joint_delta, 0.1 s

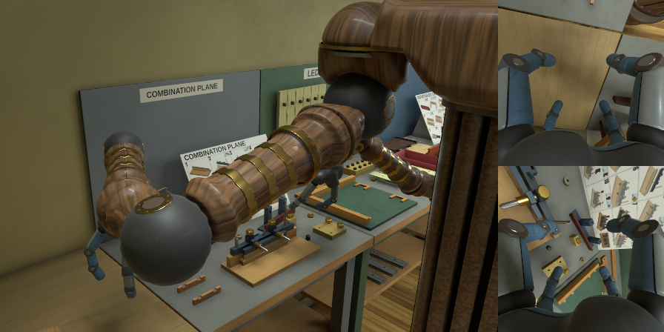R joints 56 32 -106 143 0 -106 115, 523 -40 178, 64 9 -76, 47 -83 30, 129, tips 0 -74 179, 75 0 179, 0 74 179, -75 0 179. L joints 107 78 -99 125 75 -90 81, 398 572 170, 0 0 -100, -47 -88 0, 129, tips 0 74 179, 74 0 178, 0 -74 179, -74 0 179. Torso joints 395. Base. Camera -450 874 728, 76 -55 -33, -58 -81 1

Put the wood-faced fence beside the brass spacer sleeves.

R473492635459616469466501t500500500i500500500m500500500r499500501 L500500500500500500500501t500500500i500500500m500500500r499500500 B500500500
